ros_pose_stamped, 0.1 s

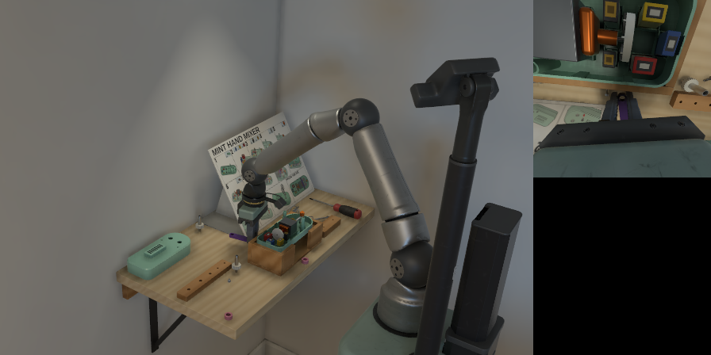R 558 -66 43, 1 0 -100, -19 98 -1, 15. Base. Camera -376 1331 1080, 48 -75 -44, -83 -55 4
pose: {position: {x: 0.5579, y: -0.0655, z: 0.0427}, orientation: {x: -0.094, y: 0.996, z: -0.002, w: 0.003}}
gripper: {position: 0.0148}
base: {forward: 0.0000, left: 0.0000, turn_left: 0.000}

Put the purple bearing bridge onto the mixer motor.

pose: {position: {x: 0.5485, y: -0.0716, z: 0.0837}, orientation: {x: -0.086, y: 0.996, z: -0.002, w: 0.003}}
gripper: {position: 0.0000}
base: {forward: 0.0000, left: -0.0002, turn_left: 0.000}
